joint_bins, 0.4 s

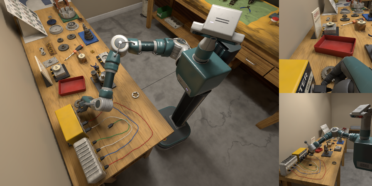R joints 100 18 -121 81 -126 86 -5, 704 -132 57, 67 0 -75, 0 -100 0, 2, tips 11 35 124, 16 58 126, 7 45 63, -10 43 56, -22 42 51. Torso joints 658. Base. Camera 551 349 849, -24 -48 -85, -91 40 3

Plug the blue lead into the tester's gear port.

125 119 131 113 138 138 126 0 126 129 128 128 128 128 128 128 128 128 128 128 128 128 128 128 128 128 128
